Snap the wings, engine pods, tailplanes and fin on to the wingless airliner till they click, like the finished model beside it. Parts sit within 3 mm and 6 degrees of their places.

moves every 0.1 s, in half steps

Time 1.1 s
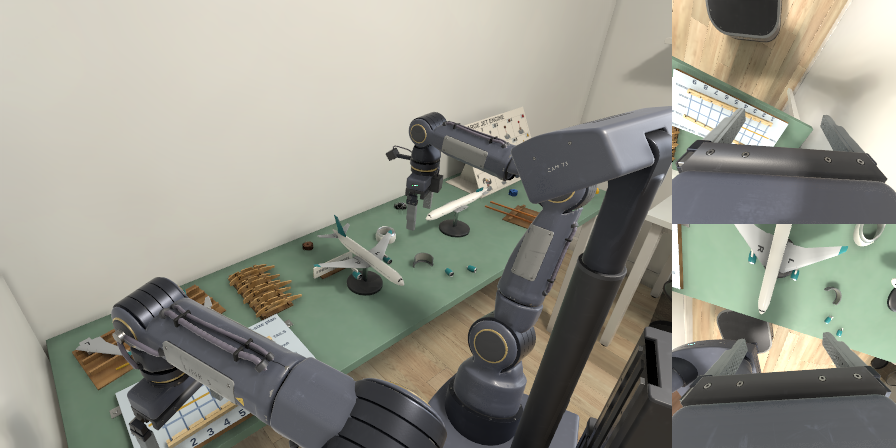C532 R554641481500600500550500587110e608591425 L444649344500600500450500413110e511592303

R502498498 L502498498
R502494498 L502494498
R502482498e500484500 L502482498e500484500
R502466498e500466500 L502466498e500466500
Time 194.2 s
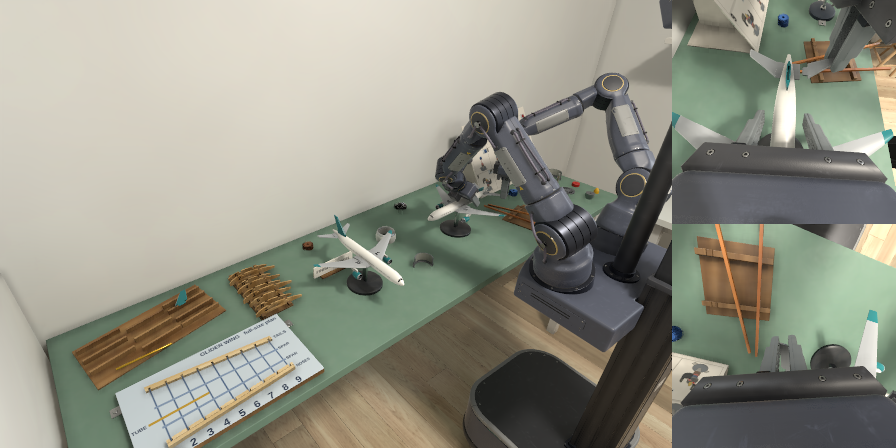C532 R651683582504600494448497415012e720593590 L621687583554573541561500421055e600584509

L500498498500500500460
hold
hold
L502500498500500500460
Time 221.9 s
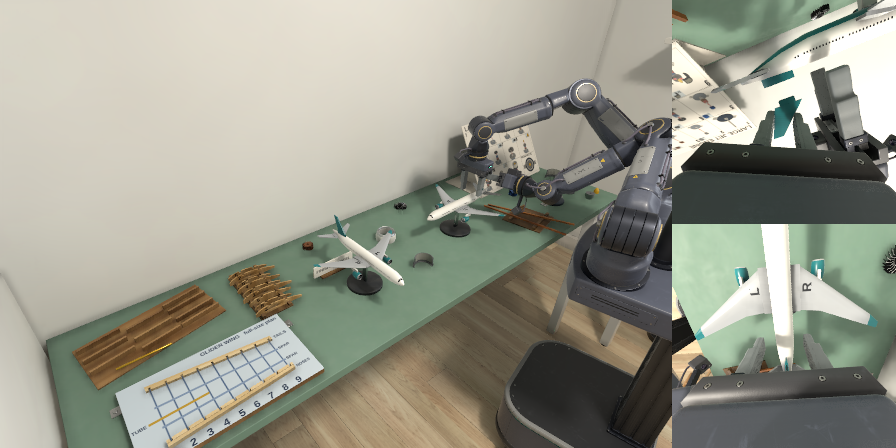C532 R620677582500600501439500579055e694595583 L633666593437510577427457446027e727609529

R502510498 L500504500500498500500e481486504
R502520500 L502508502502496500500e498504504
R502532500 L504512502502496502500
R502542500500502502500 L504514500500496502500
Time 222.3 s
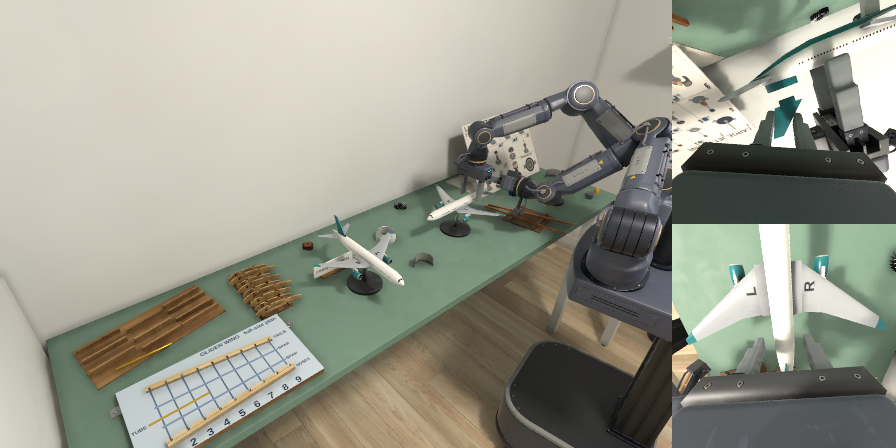C532 R620683582500600500439500579055e694596583 L633668594435509576429457444026e725609530

R500536498 L502510500
R502526498500500500500
R500512496 L500502498
hold
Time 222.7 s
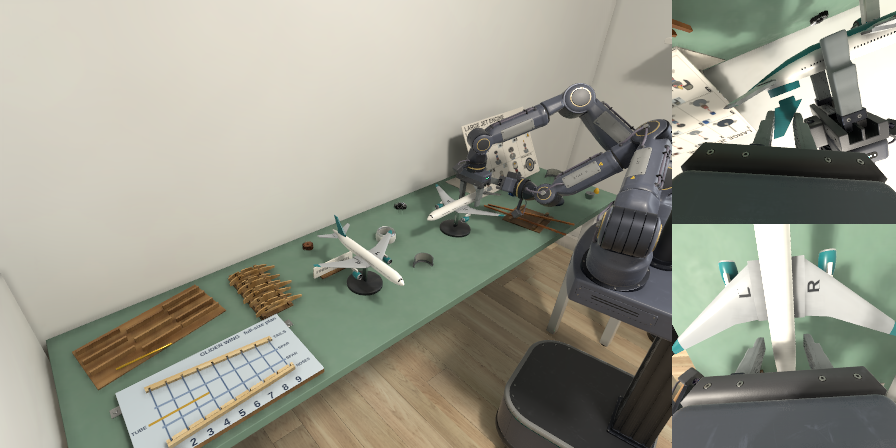C532 R620688582500600500440500580055e692598584 L633670594435509575429457444026e726611530

R500498498
R502498498500500500460
R500498498500500500460
R500498498500500500460
hold
R502500498500500500460
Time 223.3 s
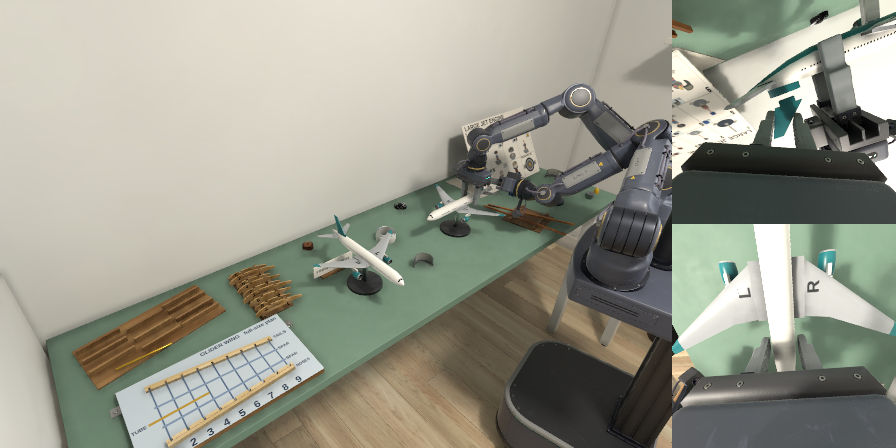C532 R620688582500600500439500580031e692599584 L633670594435509575429457444026e726611531

R500500498500500500469
hold
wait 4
L500502498500502498500
L502504498
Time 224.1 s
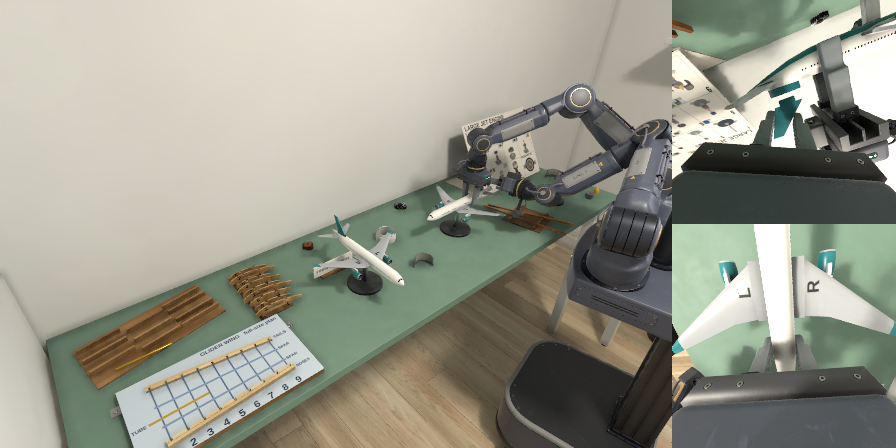C532 R620688582500600500439500580031e692599584 L633670594435509576429457444026e725611531

L500504496498502498500
L500504496
L500504498
hold
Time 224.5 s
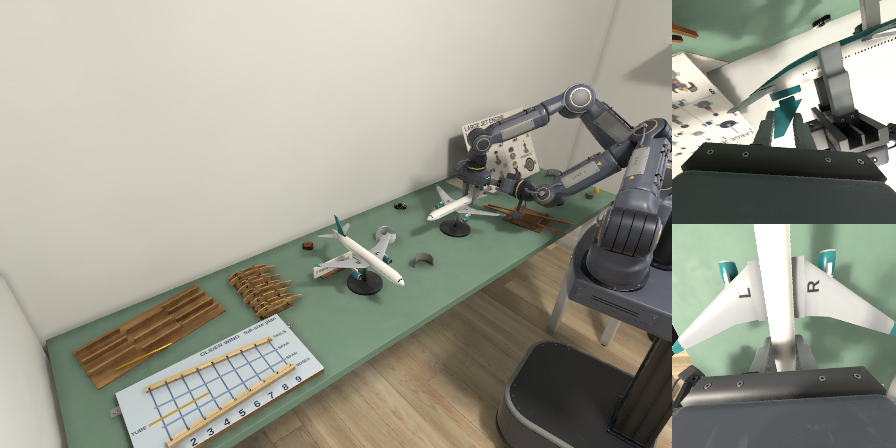C532 R620688582500600500439500580031e692599584 L634671594436511576428457445026e725611531

L500502498
L500504498
L500504498
hold
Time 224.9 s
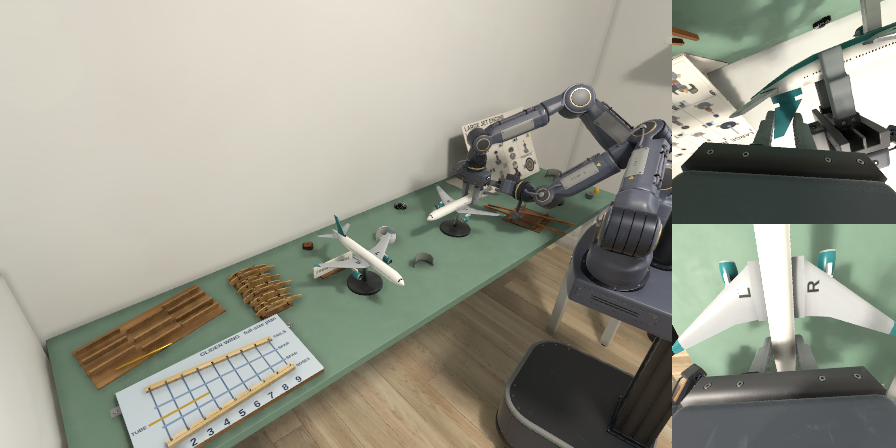C532 R620688582500600500440500580031e692599584 L633672594436510576428457445026e724612532

hold
L502496498
L502492498500502500500
L502490498
